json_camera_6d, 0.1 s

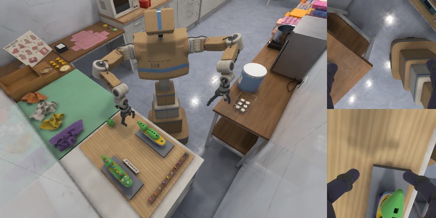R -251 87 1165, 5 60 80, 55 -68 48, 64, tips 0 -41 146, 0 40 146. L 388 -40 1108, 6 61 79, -99 10 0, 126, tips 0 75 146, 0 -74 147. Base. Camera 1915, -7 -61 -79
{"right": {"position": [-0.251, 0.087, 1.165], "rotation": [-0.835, -0.416, 0.360, 0.548, -0.684, 0.481], "gripper": 0.064, "thumb": [0.000, -0.041, 0.146], "index": [0.000, 0.040, 0.146]}, "left": {"position": [0.388, -0.040, 1.108], "rotation": [0.078, 0.785, -0.614, -0.995, 0.100, 0.002], "gripper": 0.126, "thumb": [0.000, 0.075, 0.146], "index": [0.000, -0.074, 0.147]}, "base": [0.000, 0.000, 0.000]}

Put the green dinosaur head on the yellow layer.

{"right": {"position": [-0.306, 0.079, 1.186], "rotation": [-0.875, -0.357, 0.325, 0.481, -0.711, 0.513], "gripper": 0.064, "thumb": [0.000, -0.041, 0.146], "index": [0.000, 0.040, 0.146]}, "left": {"position": [0.388, -0.040, 1.108], "rotation": [0.078, 0.786, -0.614, -0.995, 0.101, 0.003], "gripper": 0.126, "thumb": [0.000, 0.075, 0.146], "index": [0.000, -0.074, 0.147]}, "base": [0.000, 0.000, 0.000]}
